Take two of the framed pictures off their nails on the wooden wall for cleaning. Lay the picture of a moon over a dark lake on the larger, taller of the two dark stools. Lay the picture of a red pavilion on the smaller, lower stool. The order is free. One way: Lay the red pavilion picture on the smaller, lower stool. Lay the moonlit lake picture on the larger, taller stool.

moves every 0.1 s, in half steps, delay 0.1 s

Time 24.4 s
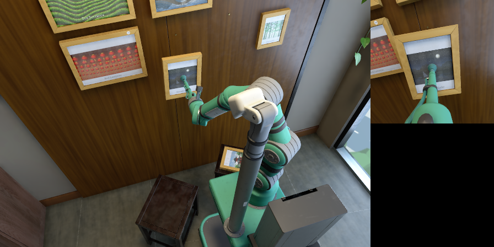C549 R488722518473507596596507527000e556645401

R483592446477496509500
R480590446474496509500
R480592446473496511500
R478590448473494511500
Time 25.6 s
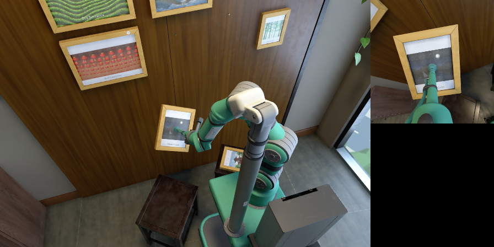C549 R474783480454557568586546520000e544653405

R478590445465490504500e468522528
R478590445465492502500
R478588445464492499500
R478590445465494495500
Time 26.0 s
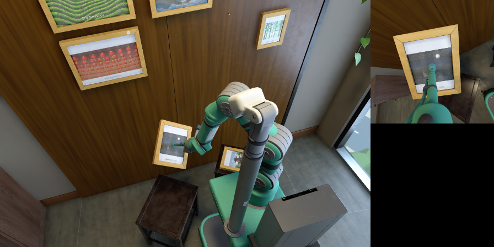C549 R469804468449571548584553511000e537658411

R480590446468496491500
R478590445469498490500
R478590445472500487500
R480590446474504484500
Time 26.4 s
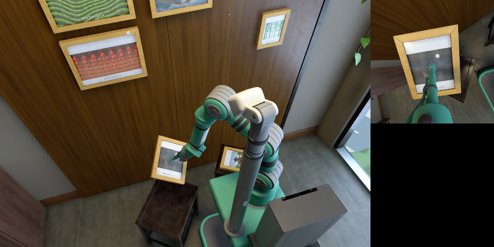C549 R464827454455586526589546499000e522670418

R480590446474506481500
R480590449477508478500
R482586453480510478500
R487560468487508484500
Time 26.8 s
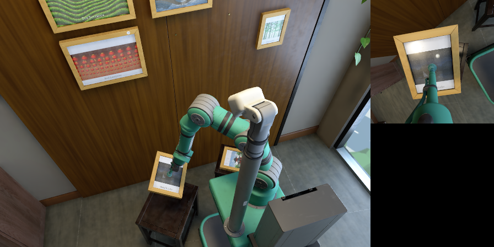C549 R460847442472595513594530486000e507683420

R494530485494506492500
R498516490497504495500
R496516492497502495500
R496516492497502495500
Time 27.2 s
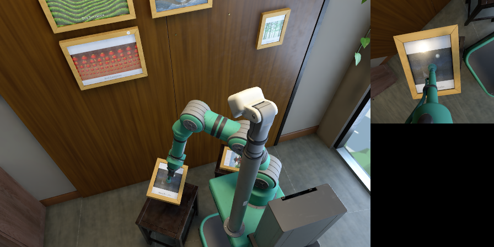C549 R459853440478597510595524482000e503687419

R496516492495504496500
R496516492495504496500
R496516492497504495500
R496516492497504495500
